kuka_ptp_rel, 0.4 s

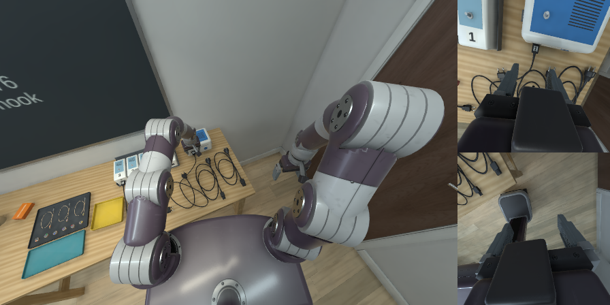R joints 25 3 16 133 0 28 -25, 290 -295 314, 0 0 -100, 0 -100 0, 94. L joints -9 66 3 74 -17 23 40, 610 130 141, 26 7 -96, 29 -96 0, 60. Torso joints 839. Base. Camera 15 -11 906, 58 -8 -81, -13 -99 0

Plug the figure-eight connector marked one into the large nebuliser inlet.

R: PTP_REL {A1 -0.04, A2 0.08, A3 0.00, A4 -0.07, A5 -0.01, A6 0.02, A7 0.05}
L: PTP_REL {A1 -0.76, A2 -4.91, A3 1.35, A4 5.12, A5 -1.43, A6 -1.34, A7 2.22}
